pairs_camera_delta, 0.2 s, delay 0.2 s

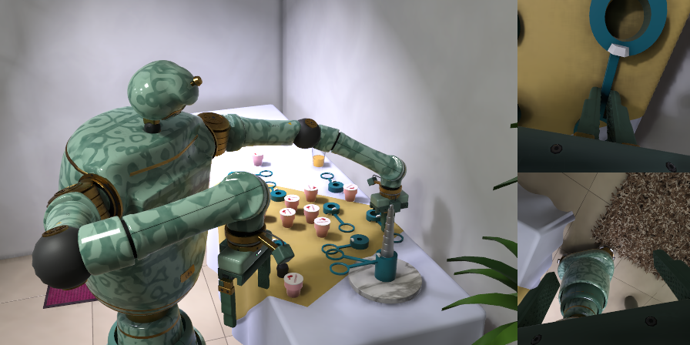R -20 227 969, 2 91 42, -48 38 -79, 110. L 414 177 1752, 2 91 42, 96 -14 25, 9. Base. Camera 928, -2 -90 -43

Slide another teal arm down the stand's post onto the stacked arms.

R: position x=+0 y=+0 z=+0 | L: position x=-3 y=-36 z=-43 rotation rx=+0.1 ry=+3.0 rz=+1.9 grip=-9 | base forward=+0 left=+0 turn_left=+0.0
